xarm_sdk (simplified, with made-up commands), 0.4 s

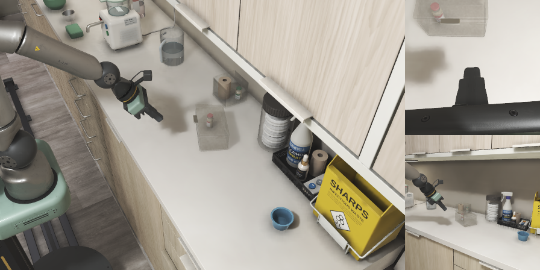R 462 -97 145, 57 -22 -79, -32 -95 4, 0. Base. Camera 78 -1027 1024, 37 62 -69, 86 -50 0
arm.set_servo_cartesian([461.8, -97.5, 144.8, 177.2, -37.4, -17.1])
arm.set_gripper_position(0)
base.move(0.0, 0.0, 0.0)

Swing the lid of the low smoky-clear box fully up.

arm.set_servo_cartesian([481.3, -84.2, 120.8, 178.1, -41.4, -19.3])
base.move(0.0, 0.1, 0.0)
